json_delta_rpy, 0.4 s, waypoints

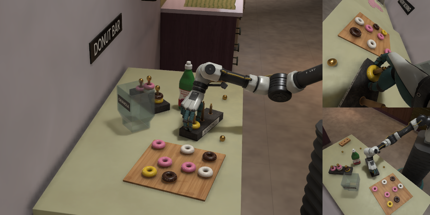R 510 -446 53, 1 2 -100, 68 73 2, 62, tips 15 8 124, 24 85 125, 6 85 125, -9 40 66, -21 39 59. Base. Camera 930 1124 935, -16 -88 -45, -99 17 1

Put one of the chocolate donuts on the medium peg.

{"arm": {"position": {"x": -0.2, "y": 0.4, "z": 27.1}, "rotation": {"roll": -0.1, "pitch": -0.2, "yaw": 0.1}, "thumb": {"thumb_x": 0.1, "thumb_y": -0.3, "thumb_z": 0.0}, "index": {"index_x": 0.0, "index_y": -0.1, "index_z": 0.0}, "middle": {"middle_x": 0.0, "middle_y": 0.2, "middle_z": 0.0}, "ring": {"ring_x": 0.0, "ring_y": 0.0, "ring_z": 0.3}, "little": {"little_x": 0.2, "little_y": 0.0, "little_z": 0.2}}, "base": {"forward": -0.2, "left": -0.3, "turn_left": 0.0}}
